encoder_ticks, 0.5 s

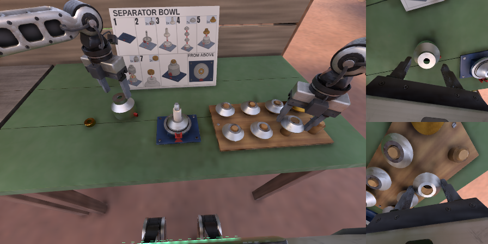R joints 100 77 -108 112 -91 82 -115, 380 -362 70, 0 0 -100, -50 -87 0, 68. L joints 95 39 -97 84 -86 86 21, 512 204 103, 0 0 -100, -40 -92 0, 76. Torso joints 377. Base. Head -3 52. Camera 115 -4 424, 62 -3 -78, -4 -100 0
3184,2926,824,3325,1013,2980,735,68,3124,2489,946,3001,1073,3032,2286,76,377,0,0,2048,2019,2636

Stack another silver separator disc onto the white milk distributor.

3235,2747,849,3372,1080,3011,949,59,3125,2489,947,3002,1073,3032,2287,76,377,0,0,2048,2019,2635
